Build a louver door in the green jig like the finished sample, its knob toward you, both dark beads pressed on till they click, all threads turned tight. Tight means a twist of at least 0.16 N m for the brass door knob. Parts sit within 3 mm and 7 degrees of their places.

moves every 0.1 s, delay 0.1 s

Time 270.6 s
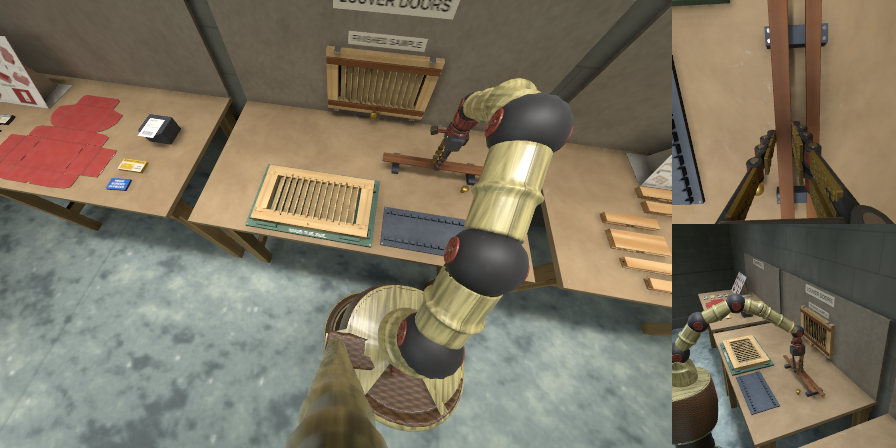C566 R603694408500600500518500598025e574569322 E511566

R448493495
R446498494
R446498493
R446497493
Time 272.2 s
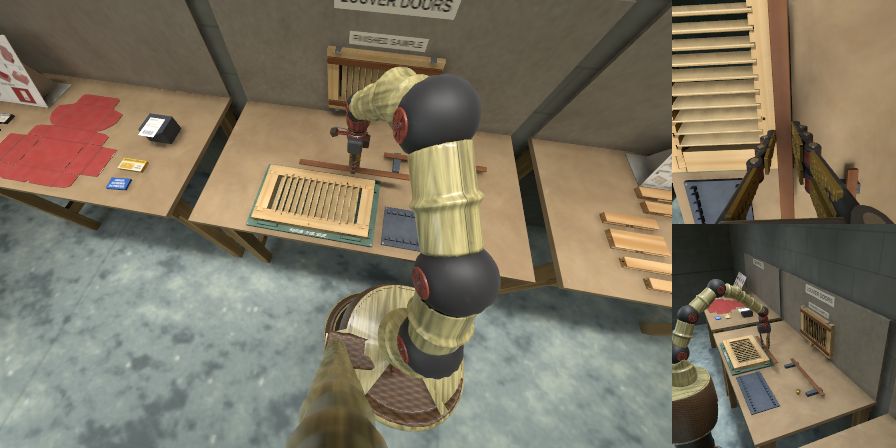C566 R512689398501600500518500598025e530558314 E511566

R448497493
R450499494
R456503494
R470510495
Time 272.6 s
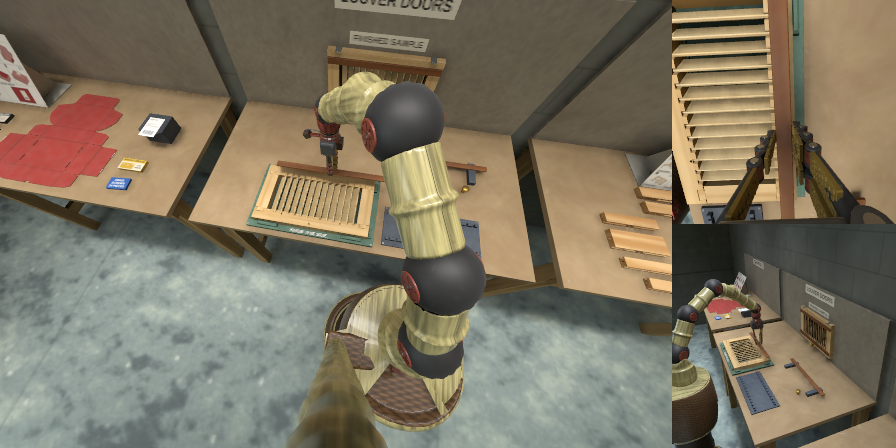C566 R489689395501600500518500598025e520560314 E511566

R484516497
R495514498
R500506499
hold
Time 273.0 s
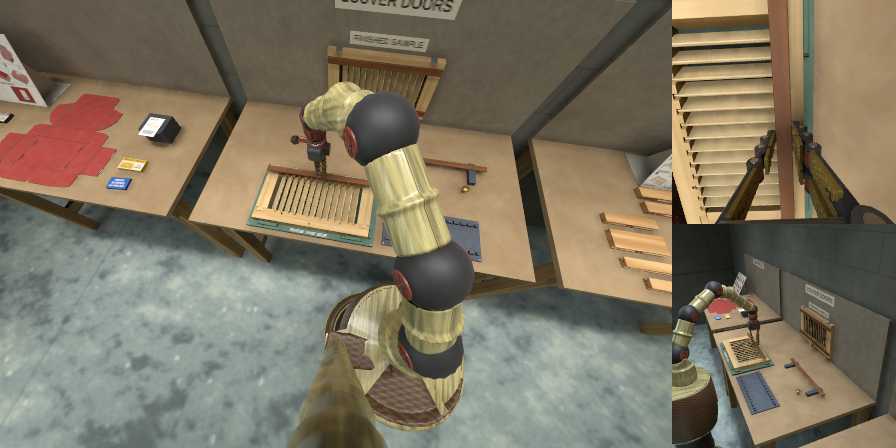C566 R480695394501600499518501598025e515564315 E511566

hold
R500498499
hold
hold
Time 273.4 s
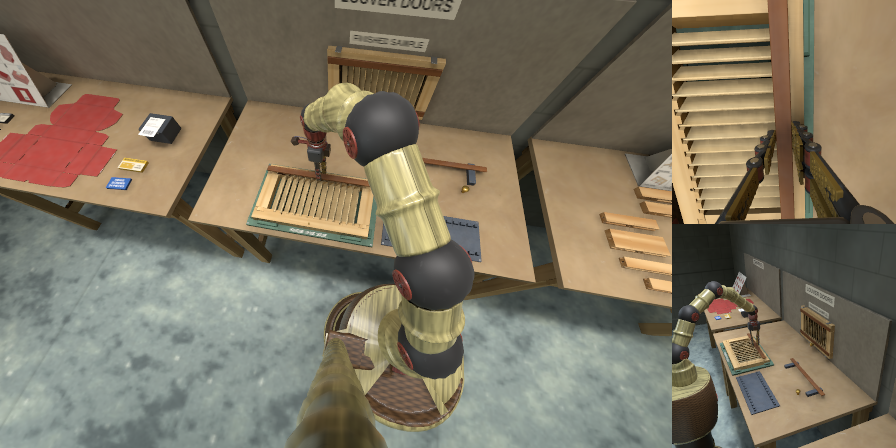C566 R480695394501600500518500598025e515564316 E511566

hold
hold
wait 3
R502498498
hold
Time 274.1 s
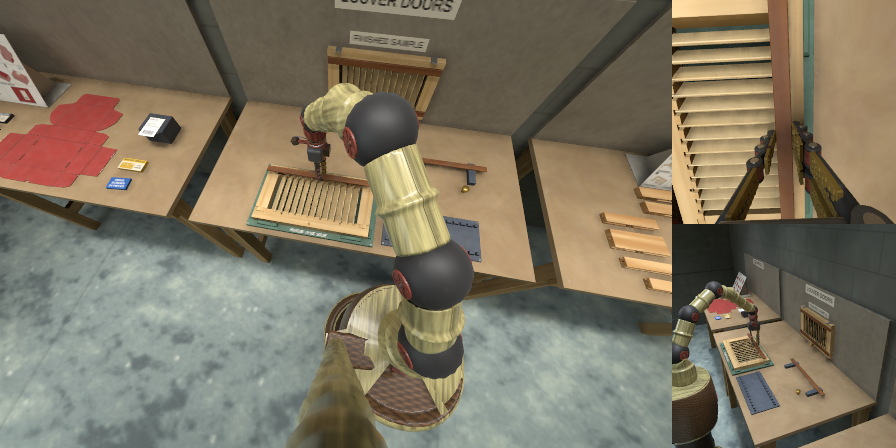C566 R480695394501600500518500598025e515564316 E511566

hold
hold
R501499499
R501501500
R501503500
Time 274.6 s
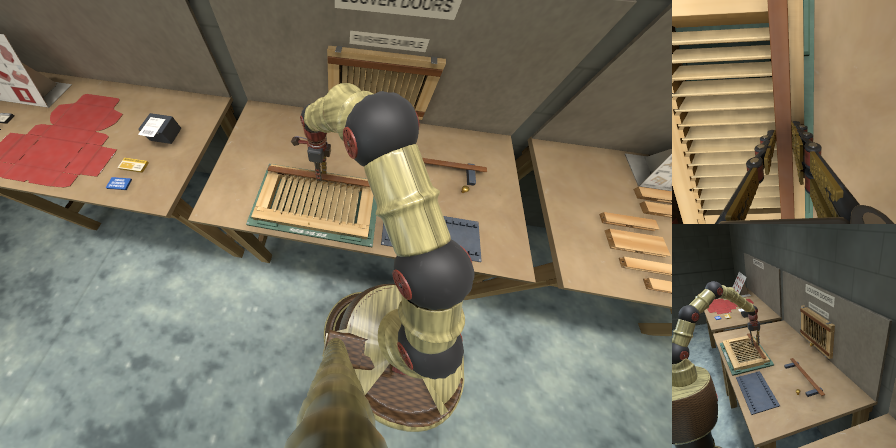C566 R480696394501600500518500598025e515564316 E511566

R501504499
R501503498
R501503498
R501504498
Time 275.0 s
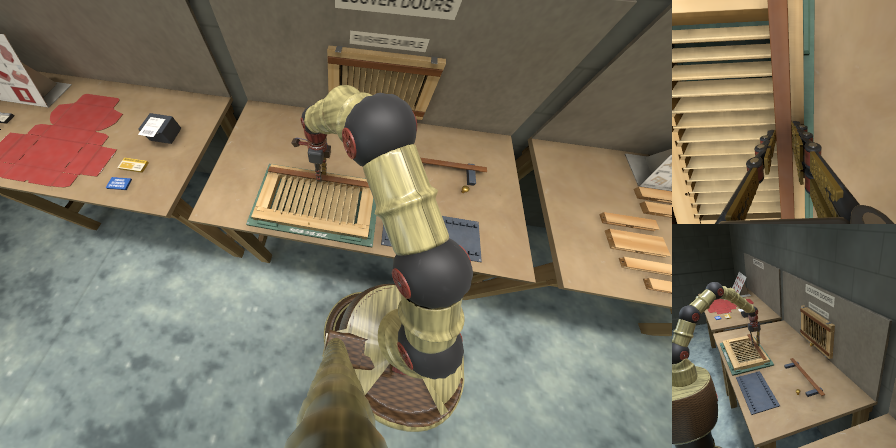C566 R480698394500600500518500598025e515565316 E511566

R501503498
R501501498
hold
hold
hold
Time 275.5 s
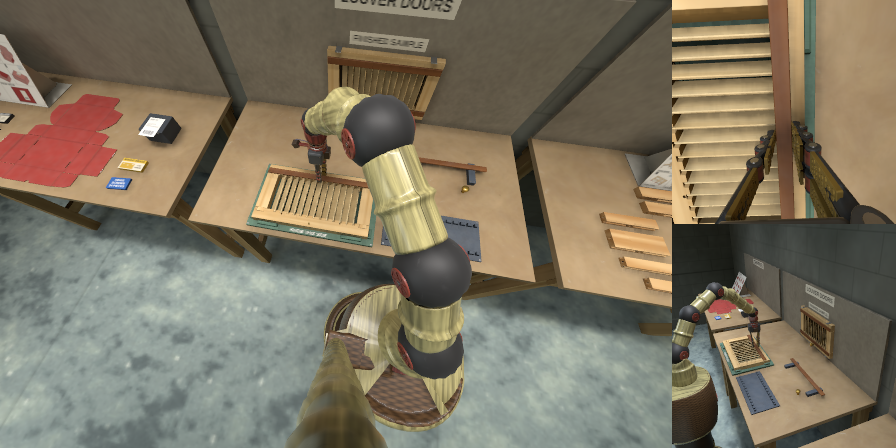C566 R480699395500600500518500598025e514566317 E511566

R501503498
R501505498
R501507498
R501510498
R501512498
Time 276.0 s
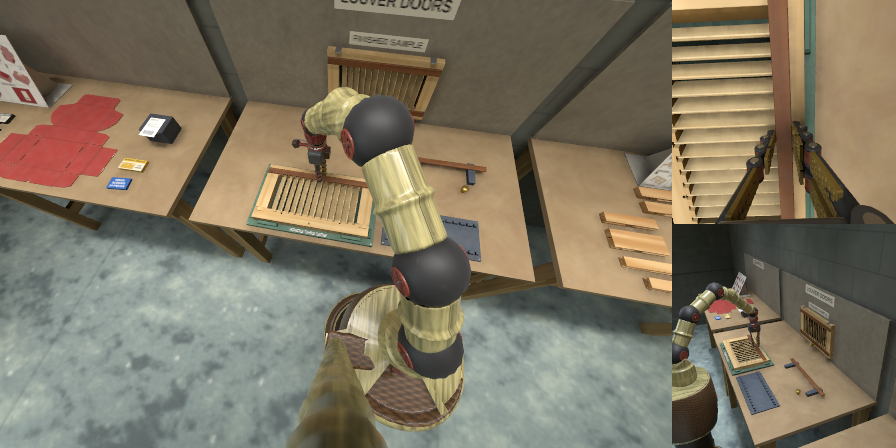C566 R480699395500600500518500598025e514567318 E511566

R501513498
R502513498
hold
hold
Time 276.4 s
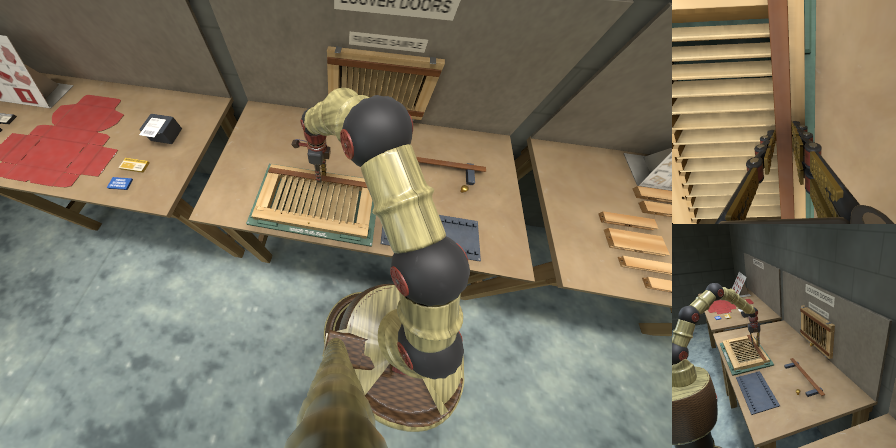C566 R479700396500600500518500598025e513568320 E511566

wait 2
R502510498
R501509498
R501506498
R501503498
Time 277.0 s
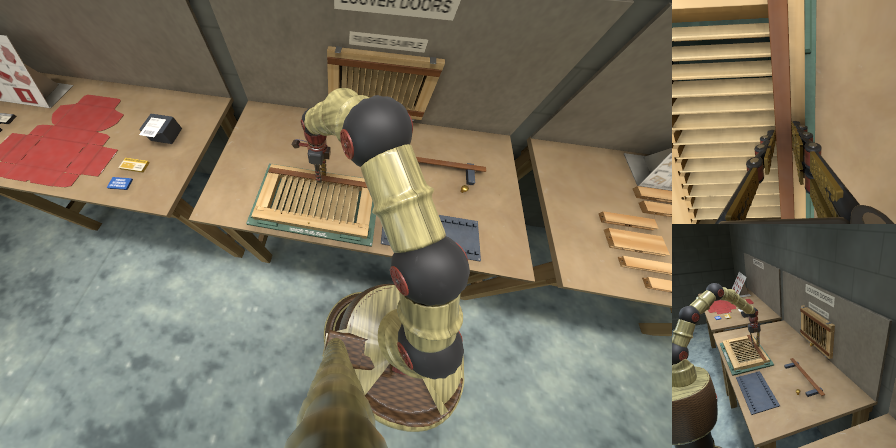C566 R480700396500600500518500598025e513568320 E511566

R501500498
R501497498
R501496498
R501495498
